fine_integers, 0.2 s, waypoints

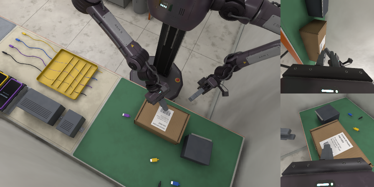R 484 174 114, 24 67 -71, 94 -34 0, 0. L 381 269 133, 90 -41 -16, 18 1 98, 19. Base. Camera 779 145 910, -35 -13 -93, -46 89 5
48374,17412,11394,-20922,-14664,-8685,0,38136,26928,13253,14685,10276,7741,1883,0,0,0

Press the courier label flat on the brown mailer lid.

48672,13747,14401,-21346,-14034,-9116,4000,37989,26760,13275,14748,10254,7791,5883,-6,5,0
